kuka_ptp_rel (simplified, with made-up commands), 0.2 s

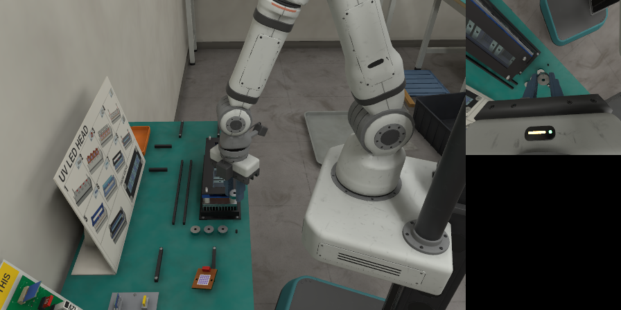R joints -26 18 142 -1 20 -44, 348 136 923, 0 -1 -100, -95 33 0, 23. Torso joints 541. Base. Camera 86 811 1600, 29 -74 -61, -93 -36 -1

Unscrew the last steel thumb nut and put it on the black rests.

PTP_REL {A1 -2.28, A2 2.11, A3 0.50, A4 0.00, A5 -2.59, A6 19.29}
GRIP(0.0)
